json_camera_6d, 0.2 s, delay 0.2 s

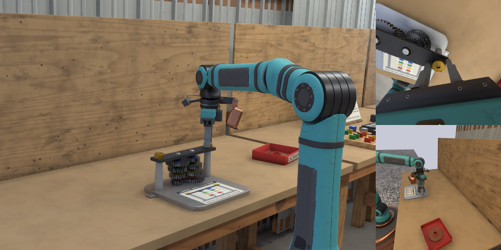R 69 59 1669, -3 98 19, 14 -19 97, 39. Camera 525, 3 -98 -20
{"arm": {"position": [0.069, 0.059, 1.669], "rotation": [-0.989, -0.060, 0.136, 0.145, -0.187, 0.972], "gripper": 0.039}}

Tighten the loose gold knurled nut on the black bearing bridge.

{"arm": {"position": [0.069, 0.060, 1.669], "rotation": [-0.687, 0.123, -0.717, -0.726, -0.159, 0.669], "gripper": 0.039}}
